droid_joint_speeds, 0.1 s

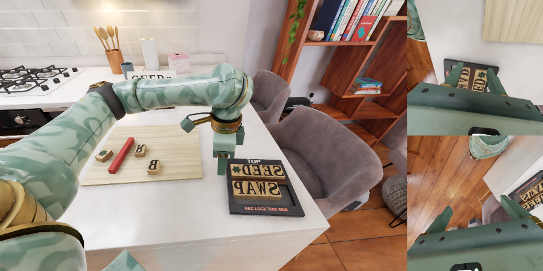R joints 125 56 -78 125 -110 138 -157, 342 -231 254, 0 0 -100, 0 100 0, 110. L joints 93 44 -75 118 135 -126 56, 427 171 97, 1 -1 -100, 88 47 0, 54. Torso joints 296. Base. Head 34 39. Camera 154 47 432, 64 43 -63, 56 -83 0

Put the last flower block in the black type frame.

[0.02, -0.01, -0.01, -0.02, 0.00, 0.02, -0.02, 0.00, -0.22, 0.91, 0.28, 0.42, 0.10, -0.04, -0.62, 0.52, -0.007, 0.000, 0.000, 0.00, 0.00, 0.00]
